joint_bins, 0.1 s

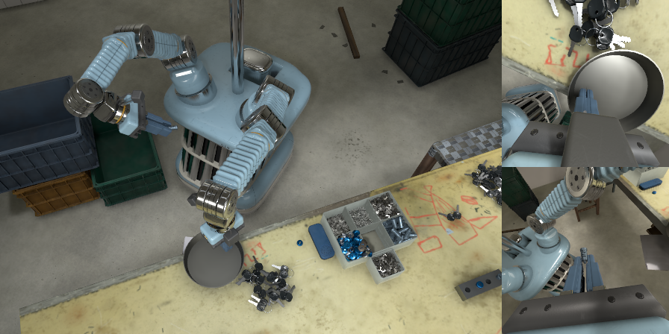R joints -32 45 -11 43 38 110 86, 471 85 127, -48 57 -67, 76 65 1, 11. L joints 9 45 20 29 -40 104 63, 629 376 15, 3 8 -100, 94 -34 0, 1. Torso joints 252. Camera 942 622 1028, -46 -26 -85, -51 86 1

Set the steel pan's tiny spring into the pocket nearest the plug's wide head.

128 128 128 128 128 128 128 22 130 122 129 139 127 120 122 9 128
